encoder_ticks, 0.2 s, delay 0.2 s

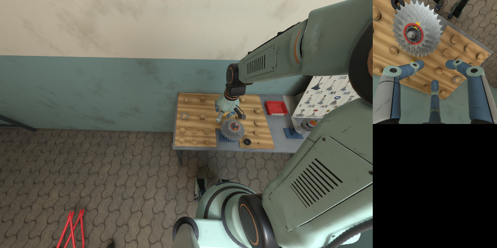R joints -7 10 123 -2 39 -80, 372 47 973, 0 -1 -100, 2 100 -1, 51, tips 0 -33 146, 29 17 147, -29 17 147. Torso joints 277. Base. Camera 37 213 1507, 46 2 -89, 4 -100 0
1964,2163,3444,2020,2496,1139,51,0,-33,146,29,17,147,-29,17,147,277,0,0,2048

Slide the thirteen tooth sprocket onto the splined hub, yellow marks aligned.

1845,2266,3314,2005,2528,1367,51,0,-33,146,29,17,147,-29,17,147,277,0,0,2048
